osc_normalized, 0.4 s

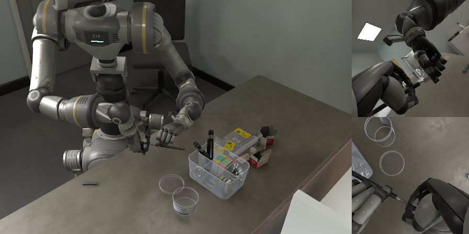R 473 212 861, -63 53 -56, 56 -18 -81, 0, tips 15 31 89, 16 45 91, 6 37 53, -9 36 47, -18 35 42. L 503 254 872, 58 -40 -71, -59 40 -70, 0, tips 15 -31 90, 16 -46 91, 5 -38 53, -9 -36 47, -18 -35 43. Camera 1443 305 1696, -81 0 -59, -1 100 2

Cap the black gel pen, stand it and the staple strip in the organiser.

[0.013, 0.013, 0.010, -0.007, -0.007, 0.070, 0.99, 0.000, 0.000, 0.000, 0.000, 0.000, 0.000, 0.000, 0.000, 0.000, 0.000, 0.000, 0.000, 0.000, 0.000, 0.000, 0.000, 0.000, 0.000, 0.000, 0.000, 0.000, 1.00, 0.000, 0.000, 0.000, 0.000, 0.000, 0.000, 0.000, 0.000, 0.000, 0.000, 0.000, 0.000, 0.000, 0.000, 0.000]
